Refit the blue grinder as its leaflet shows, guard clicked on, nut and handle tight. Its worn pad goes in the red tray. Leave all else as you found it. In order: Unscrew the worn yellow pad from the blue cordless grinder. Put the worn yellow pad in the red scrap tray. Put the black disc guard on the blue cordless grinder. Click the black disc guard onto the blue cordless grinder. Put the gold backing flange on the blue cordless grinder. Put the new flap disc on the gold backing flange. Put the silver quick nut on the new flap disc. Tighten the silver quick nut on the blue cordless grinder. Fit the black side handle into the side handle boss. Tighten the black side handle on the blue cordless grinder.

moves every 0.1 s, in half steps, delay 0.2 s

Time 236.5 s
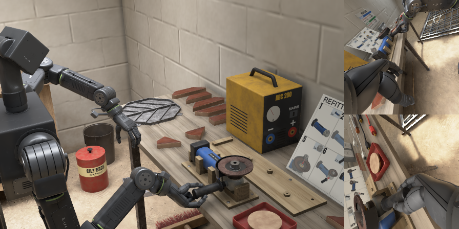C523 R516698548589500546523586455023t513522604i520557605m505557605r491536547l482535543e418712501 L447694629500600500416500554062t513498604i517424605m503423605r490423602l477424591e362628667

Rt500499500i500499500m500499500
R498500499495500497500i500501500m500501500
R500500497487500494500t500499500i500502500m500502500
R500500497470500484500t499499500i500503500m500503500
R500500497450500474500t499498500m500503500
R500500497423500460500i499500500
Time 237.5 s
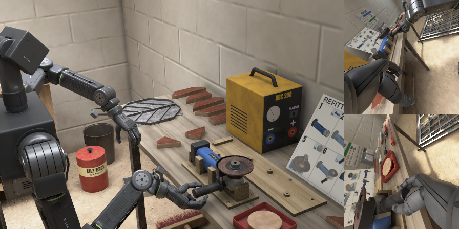C523 R516698548589501546540549422030t512517605i520560605m505561605r491536547l482535543e421712495 L447694629500600500416500554062t513498604i517424605m503423605r490423602l477424591e362628667

R498500499370498431500i500502501r500499503l500499503
R498500499370498431500m501501501r500498506l501498505e561476428
R498500499370498431500r500500503l500499503
R498500499372500432500r500500503l500500502
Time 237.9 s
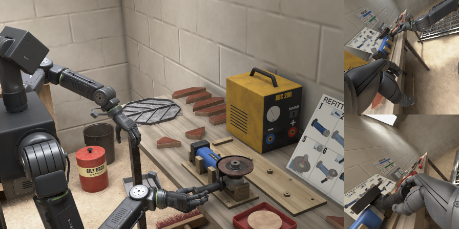C523 R516698548589501546544471415032t512517605i520561605m505561605r491535550l482534545e428710484 L447694629500600500416500554062t513498604i517424605m503423605r490423602l477424591e362628667

R500502497372500432500l500500501
R501500496372500432500r500499503l500500501e563448417
R501500496369498432500r500500501l500500501
R501500496369498432500r500500501
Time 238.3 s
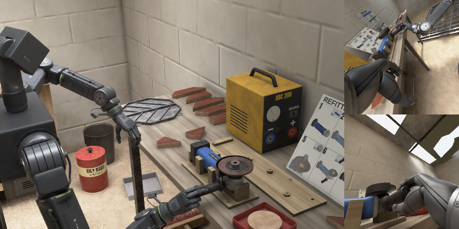C523 R516698548589500546521411460033t512517605i520562606m506562606r491534554l482533548e438704472 L447694629500600500416500554062t513498604i517424605m503423605r490423602l477424591e362628667

R501500496369498432500l501500501
R501500496369500432500e550416415
R501498496370500431500
R501496496370498431500
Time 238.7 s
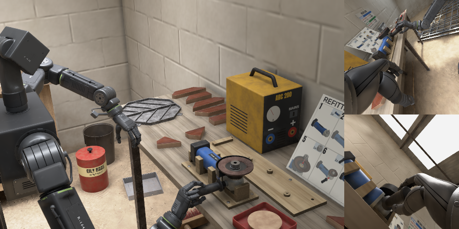C523 R516699548589501546485406531033t512516605i520562606m506562606r491534555l482533549e446693458 L447694629500600500416500554062t513498604i517424605m503423605r490423602l477424591e362628667

R500496497371498434500
R500496497371498434500
R498496499371498434500
R497496500369498432500
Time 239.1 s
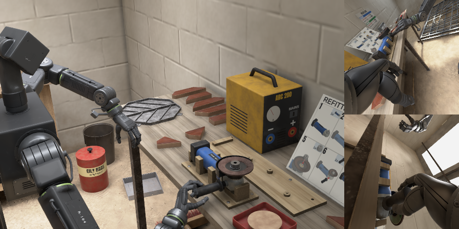C523 R516699548589500546458460582033t512516605i520562606m506563606r491534555l482533550e451680447 L447694628500600500416500554062t513498604i517424605m503423605r490423602l477424591e362628667

R496498499369498432500r500500501
R497498498369500432500e511512520
R499498494372502435500r501500501
R502496494385502441500
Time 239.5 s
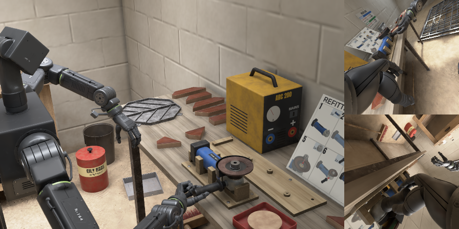C523 R516699549588499547457540581033t512516605i520562606m506562606r491534555l482533550e451678446 L447694629500600500416500554062t513498604i517424605m503423605r490423602l477424591e362628667

R502494497402504451500
R502494497435502467500r500500501
R501496498465502483500
hold
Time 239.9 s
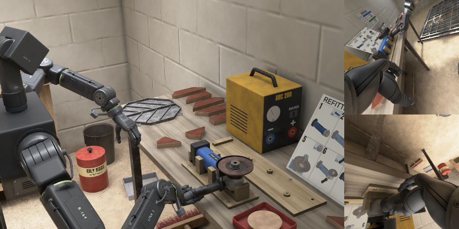C523 R516698548588499547480590539033t512516605i520562606m506562606r492534555l482533550e457679452 L447694629500600500416500554062t513498604i517424605m503423605r490423602l477424591e362628667

hold
Rr499500500
hold
R498500499500500500500t500506500i500493500m500493500
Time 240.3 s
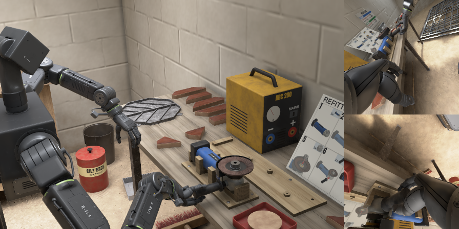C523 R516698548589500546484594530033t512516605i520562606m506562606r492534556l482533550e458679453 L447694629500600500416500554062t513498604i517424605m503423605r490423602l477424591e362628667

Rt500512500i500488500m500488500
Rt500508500i500495500m500493500
Rt501511497i499496498m499496497r500500499
Rt502523492i498492496m499491494r500500497l500500498
Rt503527489i498489495m499488493
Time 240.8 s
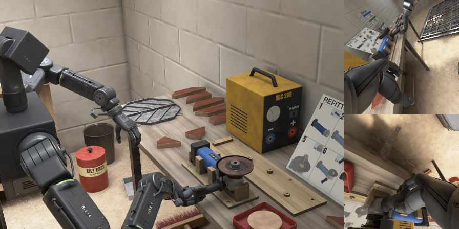C523 R516698548589500546484594530024t512520605i520555606m506557607r491534556l482533550e458679453 L447694629500600500416500554062t513498604i517424605m503423605r490423602l477424591e362628667

Rt503525490m500488495l501500498
R496500499502500501500t503530487i498485495m500484494r500500498l501500498
R496500499507500505500t504533485i498483494m500483493r500500498
R497500498516500509500t504536483i498482494m499481492r500500498l500500498
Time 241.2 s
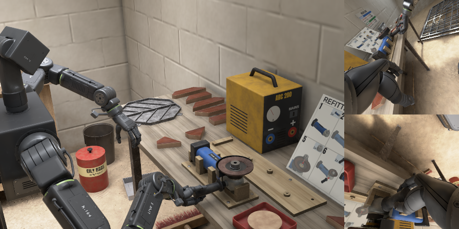C523 R516698548589500546484594531021t513522604i520555605m505557605r491533553l482533547e458679453 L447694629500600500416500554062t513498604i517424605m503423605r490423602l477424591e362628667

R497502498530500516500r500500498l500500498e483502486
R498502496547500523500r500500498
R497504498571500538500t506537482r500501498l500500498
R497504498598500552500
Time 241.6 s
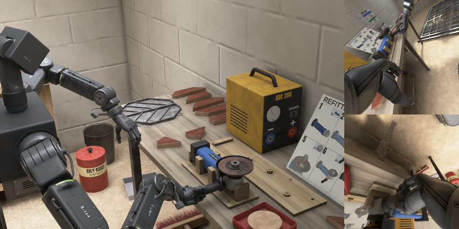C523 R516698548589500546478588543020t510522604i521553605m505556605r492533550l482534545e456679451 L447694629500600500416500554062t513498604i517424605m503423605r490423602l477424591e362628667

R497504498620500562500
R498502499634500567500t508537482r500501499l500501499
R498502499639502571500
R498500499640502572500
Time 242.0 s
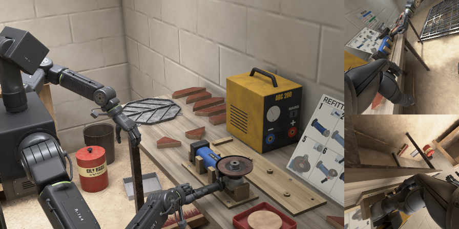C523 R516699548588501547459549577020t510521604i521552605m505556605r492534549l482534543e452678447 L447693628500600500416500554062t513498604i517424605m503423605r490423602l477424591e362628667

R498500499639502573500
R497500500639500571500t510537482i496485494r500501499l500501500
R497500500639500571500e481578565
R497500500639500571500
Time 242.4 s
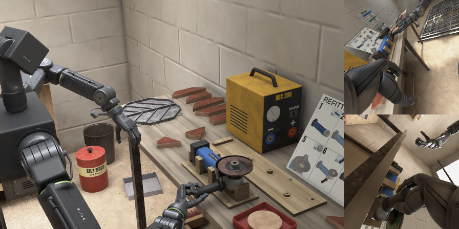C523 R516699549589501546459456580020t509522604i521553605m505556605r492535548l482535543e451681449 L447694629500600500416500554062t513498604i517424605m503423605r490423602l477424591e362628667

R497500500640500572500
R497498500640502572500
R497498500631502568500e452576589
R497500500615502559500t509537482i497482493
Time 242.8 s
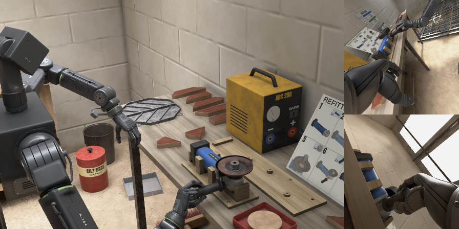C523 R516698549588500547489403522020t511522604i520554605m505556605r492536547l481535543e446695461 L447694629500600500416500554062t513498604i517424605m503423605r490423602l477424591e362628667

R497502500587502544500
R497502500552502527500
hold
hold
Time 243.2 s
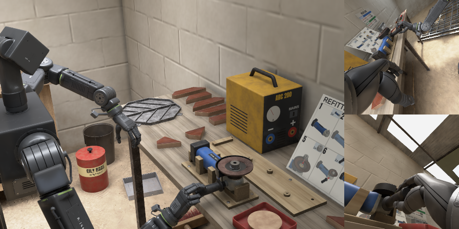C523 R516698549589500546515406470020t513523604i521554605m505556605r492536547l481535543e440703471 L447694629500600500416500554062t513498604i517424605m503423605r490423602l477424591e362628667

hold
hold
R497500500522500513500
R497498500544500524500
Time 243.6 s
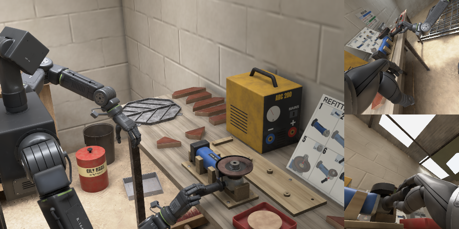C523 R516698549589500546517407467020t513523604i521554605m505556605r492536547l481535543e439703472 L447694629500600500416500554062t513498604i517424605m503423605r490423602l477424591e362628667

R497498500565500533500e475522539
R497498500571500538500
R497498500574500540500e450528553
R498498499574500540500
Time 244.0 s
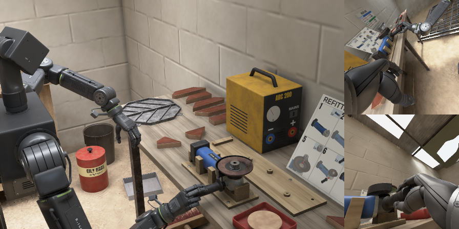C523 R516698549589500546529423443020t511523604i521554605m505557606r492536547l481535543e436706477 L447694629500600500416500554062t513498604i517424605m503423605r490423602l477424591e362628667

R498500499577500540500
R500500497577500540500t513536482m499479490
R500500497577500540500
R500500497573500539500t517536482e476510534
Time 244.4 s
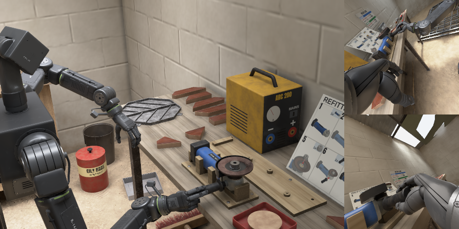C523 R516698549589500546542460419019t506524604i522552605m507558606r492536547l481535543e428710485 L447694629500600500416500554062t513498604i517424605m503423605r490423602l477424591e362628667

R500500497554500528500
Rt521536481i494484493m493478490
R500502497
Rt520536480i495486493m496477488
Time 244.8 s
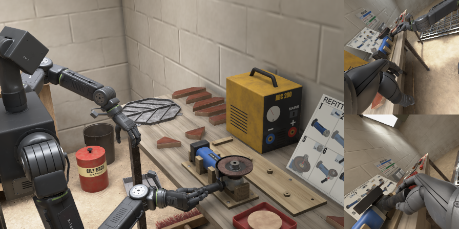C523 R516697549589499546546493412018t506524604i522550604m508559606r492537548l481535543e425711489 L447694629500600500416500554062t513498604i517424605m503423605r490423602l477424591e362628667

R501498498498500499500i497482492m504480490
hold
hold
Rt516536480i493479491
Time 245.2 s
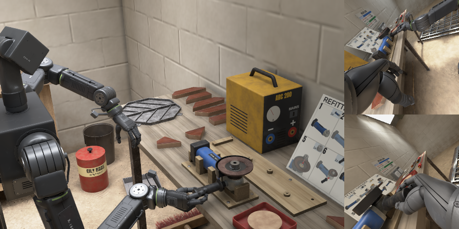C523 R516698549589499546546493411019t510524604i523553605m505557605r492536547l481535543e425711489 L447694629500600500416500554062t513498604i517424605m503423605r490423602l477424591e362628667

R498496499
R497498498500500500500
Rt514537480i501479492m498481491
hold
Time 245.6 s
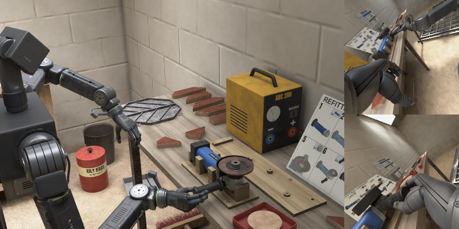C523 R516698548589499546546493411021t512522604i516557606m507556605r492536547l481535543e425711489 L447694629500600500416500554062t513498604i517424605m503423605r490423602l477424591e362628667

hold
Rt512537481i498477491
Rt509527489i498484495m497486494
Rt503508498i500495499m499496499
Rt500499500i501500500m501501500
Rt501499500i500501500m501501500
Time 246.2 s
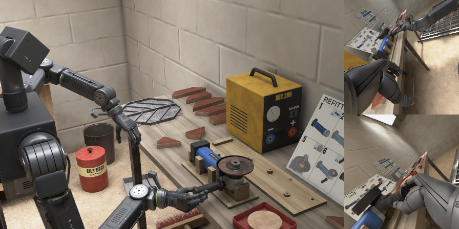C523 R516698548589499546546492411022t513522604i518557606m507556605r492536547l481535543e425711489 L447694629500600500416500554062t513498604i517424605m503423605r490423602l477424591e362628667

Rt501499500i500502500m501502500
Rt501498500i500502500
Rt501494499i500505499m500505499r500500501l500500501
Rt500492500i500507499m499509499l500498502
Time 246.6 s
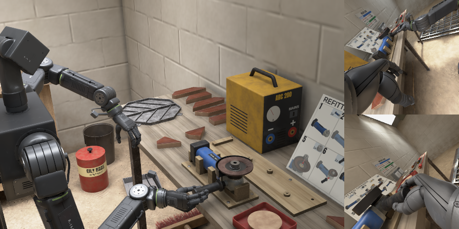C523 R516697549589499546546493411028t513520604i519560606m508560606r492536547l481535543e425711489 L447694629500600500416500554062t513498604i517424605m503423605r490423602l477424591e362628667

Ri500505499m498508499r500498505l501498505
Rt499498500m499502500r500499503l500499503
R498500496i501500500m498499500r500498504l500500501
R489500492502500501500r500499503l500500501
